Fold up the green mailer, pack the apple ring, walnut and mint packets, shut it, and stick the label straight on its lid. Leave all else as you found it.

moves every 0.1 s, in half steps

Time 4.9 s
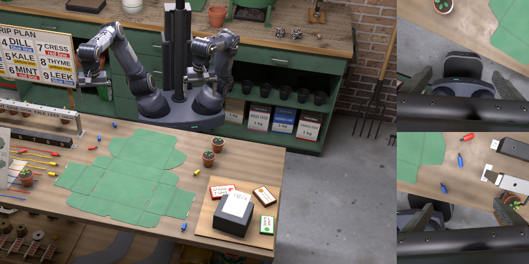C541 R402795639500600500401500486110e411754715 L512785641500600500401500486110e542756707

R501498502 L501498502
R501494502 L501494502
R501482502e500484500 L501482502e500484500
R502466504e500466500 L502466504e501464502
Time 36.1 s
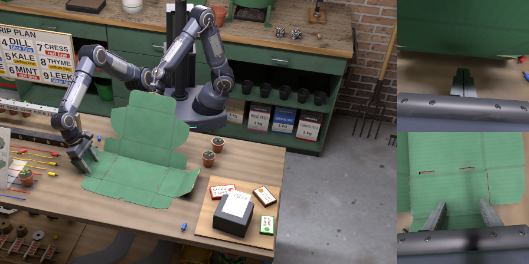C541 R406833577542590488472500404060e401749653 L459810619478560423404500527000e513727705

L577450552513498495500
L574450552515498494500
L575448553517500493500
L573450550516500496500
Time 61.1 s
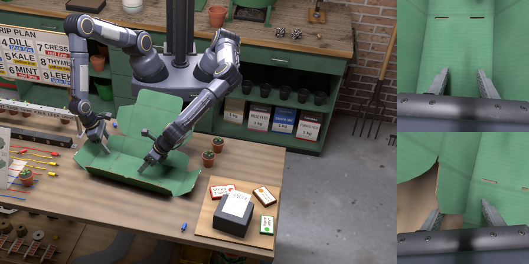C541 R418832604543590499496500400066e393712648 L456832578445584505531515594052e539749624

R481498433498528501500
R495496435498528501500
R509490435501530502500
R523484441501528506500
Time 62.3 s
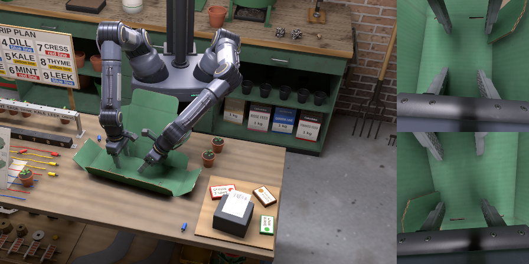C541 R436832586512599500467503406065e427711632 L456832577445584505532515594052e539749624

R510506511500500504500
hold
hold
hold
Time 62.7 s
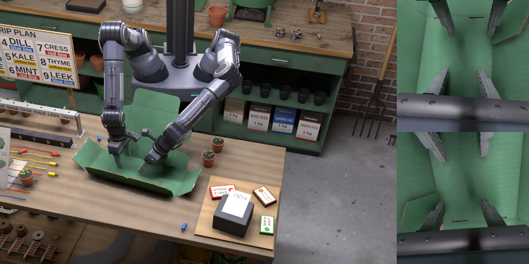C541 R437833586510599500467503406065e429710632 L456832577445584505532515594052e539749624

R482480482502498495495
R462456466503494489465
R445428472502496487500e452486520
R444416493499498489500e458468536
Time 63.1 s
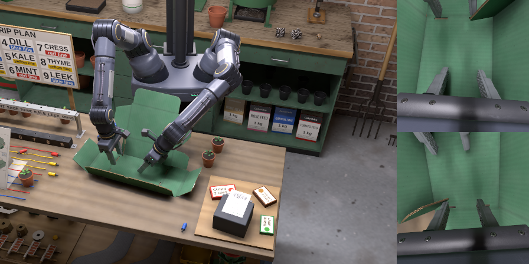C541 R429822581517599502470507405042e423709634 L456832577445584505532515594052e539749624

R445410511498500492500e461458547
R442416514496500493500e463462546
R430444496497500495500
R417474471499500494500
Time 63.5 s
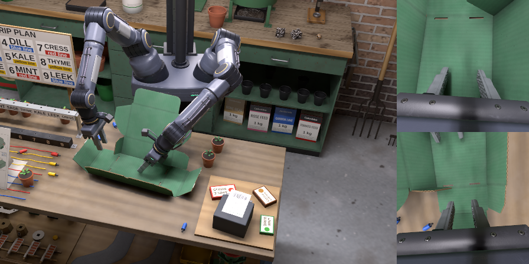C541 R415808581522598499470506405030e415702643 L456832577445584505531515594052e539749624

R417504449499500494500
R422522437499500494500
R438542437498500496500
R452558442498500496500
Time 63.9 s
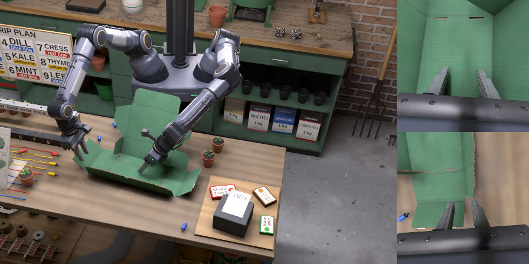C541 R400814569526597499471507405030e407716636 L456832577445584505531515594052e539749624

R482572465
R506578490
R528570506
R535556516
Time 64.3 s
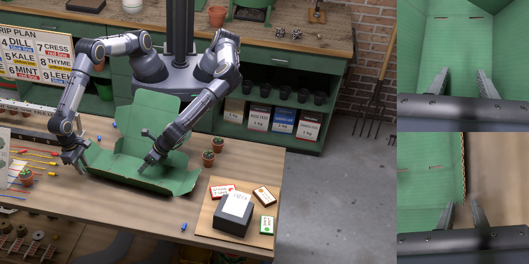C541 R401829566527596499471507405030e405729630 L456832577445584505532515594052e539749624

R535530533
R531510551
R531496556
R536494551
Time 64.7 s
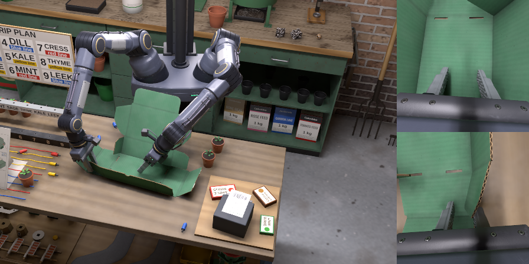C541 R408831576526597498471506405030e406722632 L456832577446584505532515594052e539749624

R547492543
R556488534e529466508
R561482522502500508500
R564480510505500513500
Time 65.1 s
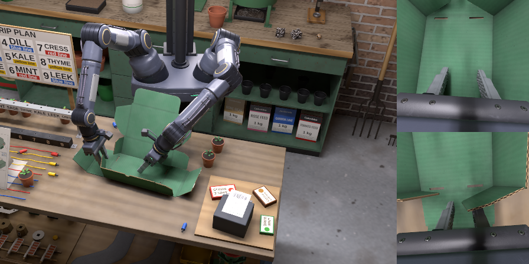C541 R419829581523597499470506405030e412714634 L456832577445584505532515594052e539749624

R565486495
R561496484
R551508471502500504500
R539516462503500510500
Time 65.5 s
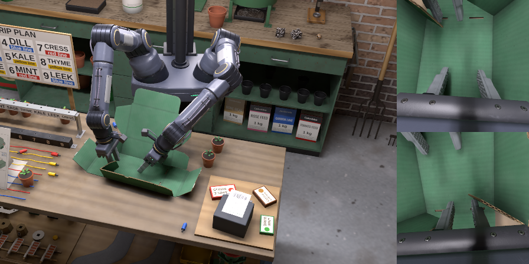C541 R430829577519598501470507405030e421714632 L456832577445584505532515594052e539749624

R523522457505500513500
R512522458504500512500
R504514473501500506500
hold
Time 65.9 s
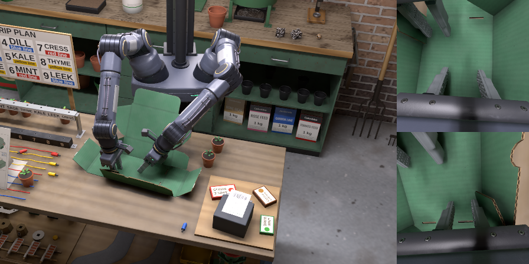C541 R432833570512599503470507405030e429721626 L456832577445584505532515594052e539749624

hold
hold
hold
hold
hold
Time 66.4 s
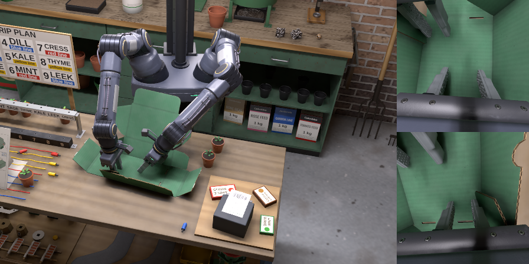C541 R432833570512599503470507405030e429721626 L456832577445584505531515594052e539749624

R497500499
hold
hold
hold
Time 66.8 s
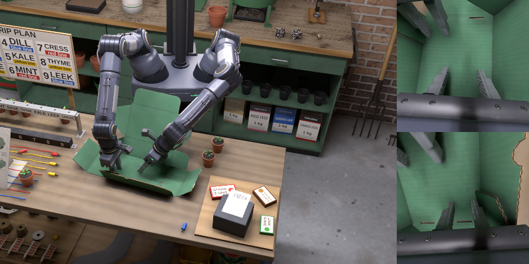C541 R432833570512599503470507405030e428721626 L456832577445584505531515594052e539749624

R494476528498500496500
R486452550496498493520
R474430554496500493500
R469418543499500494500
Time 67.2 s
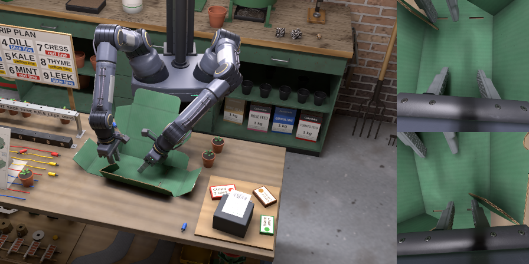C541 R429825577516599501470506405030e424712633 L456832577445584505532515594052e539749624

R467408524499500503500
R471408513501500511540 L500510504498502501508
R487440509502500512540e524468521 L504504503502500499500
R497476508503500510540 L504500500505500497500
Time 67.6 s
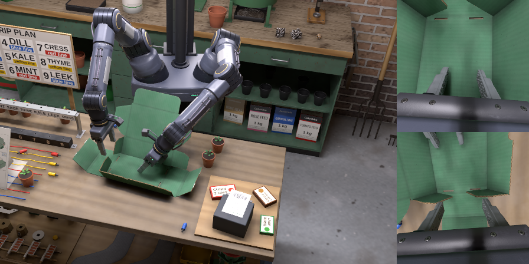C541 R423808581511599501470504405077e423701641 L456832577445583506532514594057e539749624

R506496511505500509531 L506494499509500495500
R506498511504500507500 L508488498509498495500
R506498512502500508500 L509482495510498497500
R505498513502500508500 L507482496510498497500
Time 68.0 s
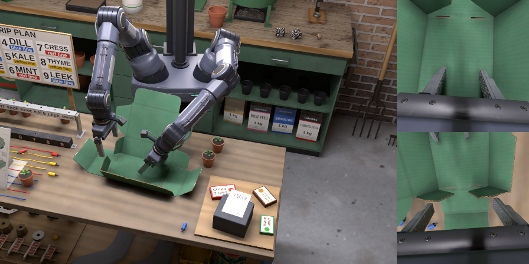C541 R424808582506600503469505405108e427700642 L457830576448585511531507595060e536750624

R504500512502500508500 L507484496510498497500
R505500509503500505500 L505486497509498495500
R505498506502500504500 L504490498
R503498505
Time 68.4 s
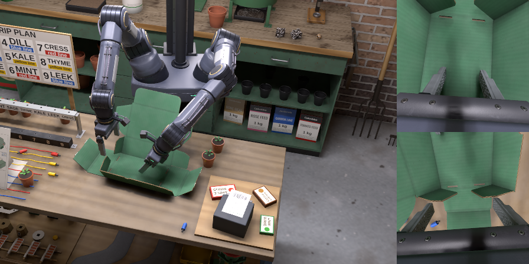C541 R425808584502600505469505405108e429699642 L458827575450585516530500595060e534750624

hold
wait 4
R504500503
hold
hold
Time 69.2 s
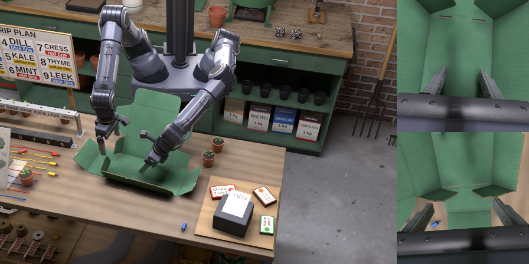C541 R425808584502600505469505405108e430699642 L458827575450585516530500595060e534750624

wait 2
R503498501 L504498503 B500500499
R504498500500498500500 L507498501 B500501498
R508498498 L509498500501498502500 B500501496
R510498497500498500500 L511498499 B500502494
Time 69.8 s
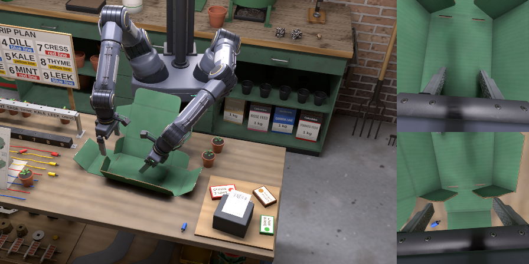C541 R425808584502600505470505405108e430699642 L458827575450585516530500595060e534750623

R511498494500496500500 L512498498500496500500 B500502492
R514498493 L515498499 B500503490
R516498492498496501500 L519498497500496500500 B500503489
R518498491498494501500 L519498497500494500500 B500504487
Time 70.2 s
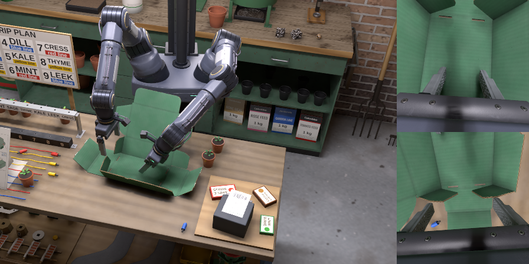C541 R425808584502600505469505405108e430700642 L458827575450585516531500595060e535749622

R520498490500494500500 L522498495500494500500 B500504486
R523498488500494500500 L524498494500494500500 B500505485
R524498485500494500500 L527500495500494500500 B500505483
R526498484500492500500 L527498495498492501500 B500506482
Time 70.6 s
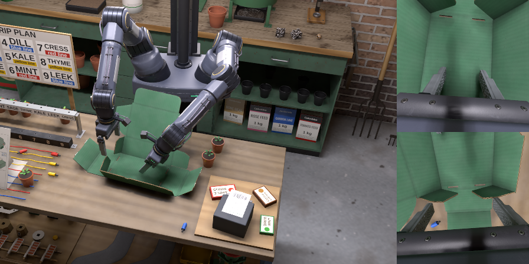C541 R425808584501600505469505405108e430701643 L458828575450585516530500595060e537748620

R527498483500492500500 L530498493498492501500 B500506480
R530498484500492500500 L532498492500492500500 B500506479
R531498482500492500500 L532498492500492500500 B500506478
R531500482500490500500 L534498491500490500500 B500507477
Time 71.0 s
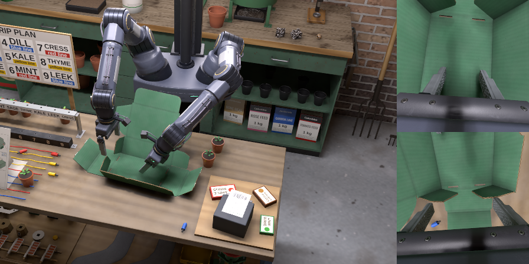C541 R425808584502600505469506405108e431703645 L458827575449585516530500595060e539746617

R533498481500490500500 L535498493500490500500 B500507477
R532498479498490501500 L537498490500490500500 B501508475
R535498480498490501500 L536498490500490500500 B501507475
R535500480500490500500 L537500492500490500500 B500507475
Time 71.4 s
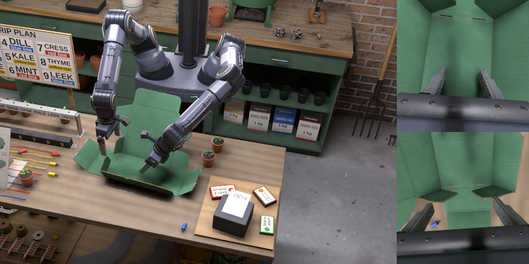C541 R425808584501600505470505405108e432706646 L459828575449585516530500595060e541744614

R535498480500490500500 L537498492500490500500 B500508474
R534498478500490500500 L539498493500490500500 B500508474
R535498477500490500500 L539498489500490500500 B500508474
R535500477499488498500 L539498489500490500500 B500508474
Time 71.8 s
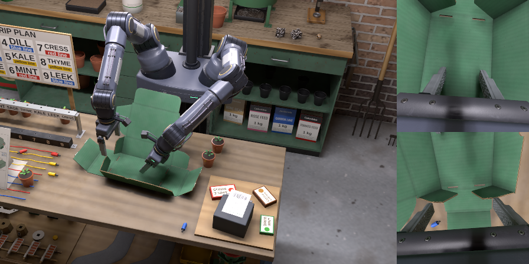C541 R426808584501600506470506405108e433709648 L459828575449585516530500595060e542742610

R533498481497490499500 L537498492500490500500 B500508474
R533498481500490500500 L538498491500490500500 B500507475
R535498480500490500500 L535500493500490500500 B500507475
R534498478500490500500 L536498490500490500500 B500507475
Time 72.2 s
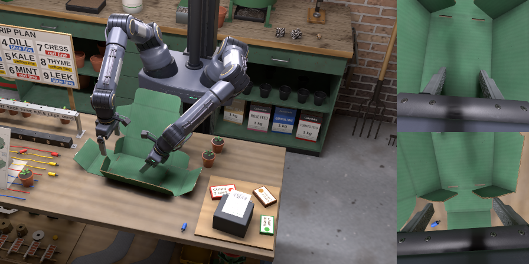C541 R425808584502600505470505405108e434711649 L459827575449585516530500595060e544739607

R531498482500490500500 L534498491500490500500 B500507477
R529498483500490500500 L534498491500490500500 B500507478
R529500483498492501500 L532498492500492500500 B500507478
R529500483498492501500 L530500493500492500500 B500506479
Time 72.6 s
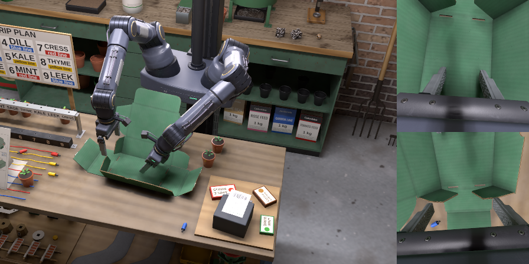C541 R425808584501600505470505405108e435714651 L459827575449585516530500595060e545737604

R526498484500492500500 L528498492500492500500 B500506480
R524498485500492500500 L526498493500492500500 B500506481
R522498486500494500500 L526498493500494500500 B500505482
R523500488500494500500 L523498497500494500500 B500504484
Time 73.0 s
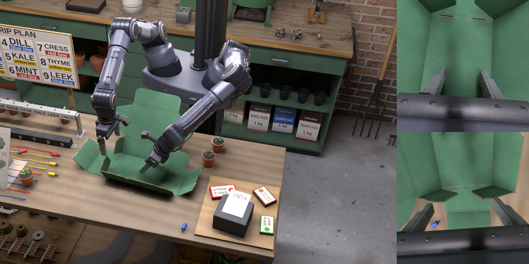C541 R426808584501600505470505405108e437716652 L459827575449585516530500595060e545736601

R520498490499494498500 L521498496500494500500 B500504485
R518498491499494498500 L519498497500494500500 B500504487
R516498492500496500500 L516500496 B500504489
R512500494500496500500 L514498497500496500500 B500503490
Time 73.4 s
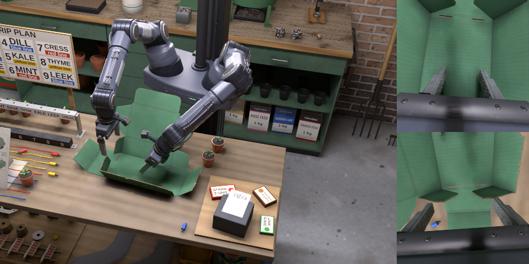C541 R426808584502600505470506405108e437718652 L459827575449585516530500595060e545734599

R509498495 L512498498 B500503492
R507498496498498501500 L509498500499498498500 B500502494
L505498502 B500501495
R504500500500498500500 L503498501500498500500
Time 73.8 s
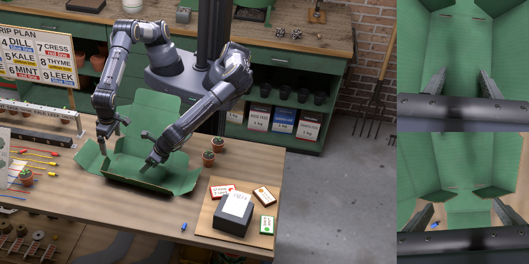C541 R426808584501600505469505405108e438719653 L459827575450585516530500595060e545734598

R501498502
L501500502
hold
hold
R499502503
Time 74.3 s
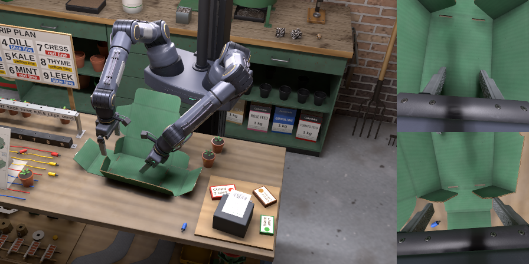C541 R425808584502600505470505405108e438719653 L459828575449585516530500595060e545734598

R500516504
R501530506
R501532506
R499524503 L504494500
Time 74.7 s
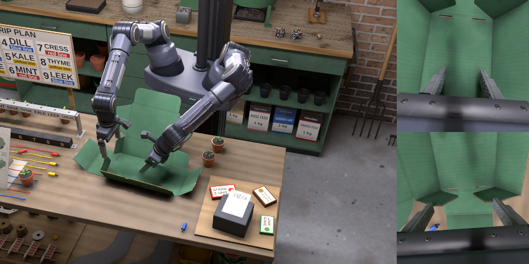C541 R426813584502600505470505405108e437721652 L459828575449585516530500595060e545734598

R499512503 L526470484497500495500
R500512504502498499489 L548442466497500490500
R499514503 L562426459495500487500
R501516502504500500472 L568430462495500487500
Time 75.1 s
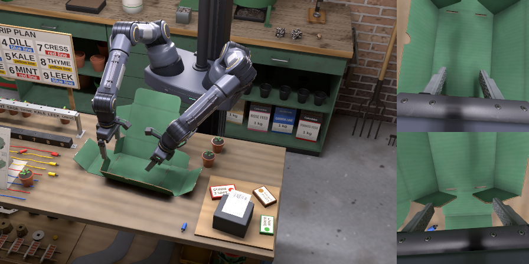C541 R425813584501600503471503405108e437721652 L467818570454588514530500595060e549727601

R503520501506500499500 L577440467496500488500
R503522501508500498460 L585458469498500492500
R503526501507500496460 L596474472
R504530503507500496460 L600492480
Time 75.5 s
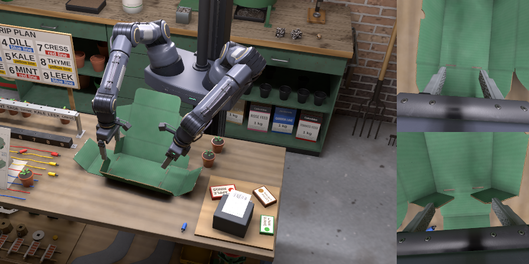C541 R425813582501600502470502405097e437722651 L484809563459591512530500595060e558719604

R506534503505498497460 L596508498
R507532501504498498460 L587518520
R507532501500498500470 L564532550
R506528499495500503500 L542544568
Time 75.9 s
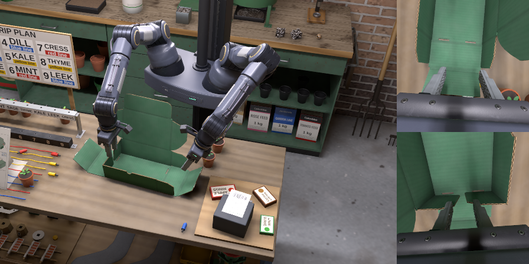C541 R426817582501600501470502405031e438724650 L502813566459590513530500595060e570717608

L518560556
L501568529
L493548508
L496520502
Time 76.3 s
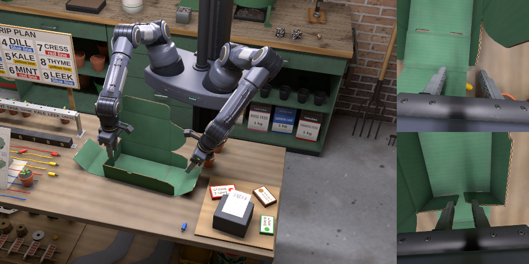C541 R427817581499600499470499405031e438723651 L504825574459590513530500595060e571721607

L498500501499500498500
hold
hold
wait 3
L496498502
